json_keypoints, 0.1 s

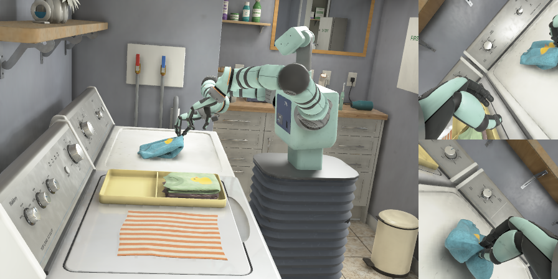R 502 -55 72, 31 -1 -95, 95 -5 31, 0, tips 10 30 105, 18 41 105, 5 44 106. L 461 182 166, 0 0 -100, -100 5 0, 26, tips 13 -20 104, 18 -58 105, 3 -59 105. Base. Camera 676 1701 529, -16 -95 -26, -99 14 8
{"right": {"points": [464.3, -53.3, 186.4, 492.3, -54.5, 69.3, 511.3, -55.4, 75.5], "thumb": [9.6, 30.1, 104.6], "index": [18.2, 40.7, 104.9], "middle": [4.9, 43.7, 106.5]}, "left": {"points": [461.1, 182.1, 285.6, 437.6, 183.6, 165.7, 483.9, 181.2, 165.6], "thumb": [12.6, -19.6, 104.0], "index": [17.6, -58.3, 104.9], "middle": [3.2, -58.8, 105.3]}, "base": [0.0, 0.0, 0.000]}

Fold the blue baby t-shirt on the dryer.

{"right": {"points": [452.2, -52.3, 174.5, 479.9, -53.5, 57.3, 498.9, -54.4, 63.5], "thumb": [15.2, 53.0, 95.3], "index": [15.9, 27.5, 98.3], "middle": [4.1, 35.0, 101.3]}, "left": {"points": [461.0, 182.0, 286.0, 437.4, 183.5, 166.1, 483.9, 181.1, 165.9], "thumb": [12.6, -19.2, 104.6], "index": [17.5, -58.7, 104.9], "middle": [3.3, -59.2, 105.3]}, "base": [0.0, -0.2, 0.000]}
